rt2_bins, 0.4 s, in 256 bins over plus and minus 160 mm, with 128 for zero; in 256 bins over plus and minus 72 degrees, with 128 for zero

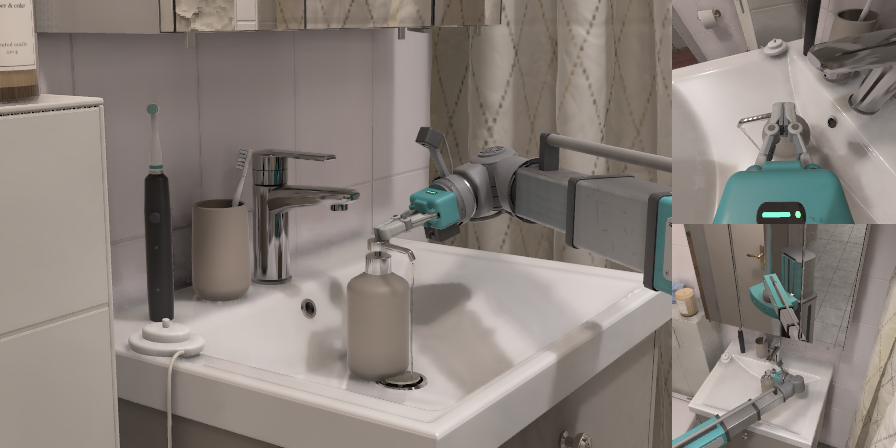R 468 -570 85, 78 57 -25, 59 -81 0, 0. Camera 483 694 353, 4 -98 -20, -100 -4 0

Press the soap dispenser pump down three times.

0 128 128 137 131 123 128 254
